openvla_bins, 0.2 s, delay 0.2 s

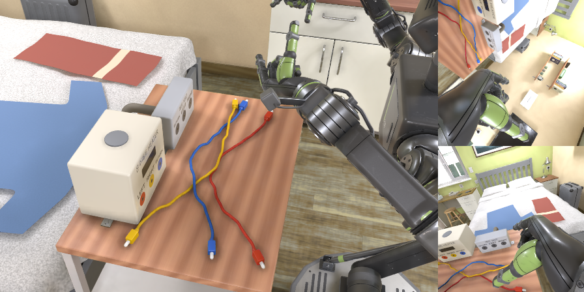R 205 -387 1353, -54 84 -1, -77 -49 41, 72, tips 15 -12 123, 16 105 124, 6 44 74, -10 40 66, -22 39 60. L 106 -189 879, -5 -94 35, 45 -33 -83, 72, tips 15 12 123, 16 -106 124, 6 -44 74, -10 -40 66, -22 -39 60. Base. Camera 1809, 0 -75 -66

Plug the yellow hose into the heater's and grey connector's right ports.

128 128 128 128 128 128 190 128 128 128 128 128 128 128 128 128 128 128 128 128 128 128 90 154 106 179 134 89 190 128 128 128 128 128 128 128 128 128 128 128 128 128 128 128 128 128 128
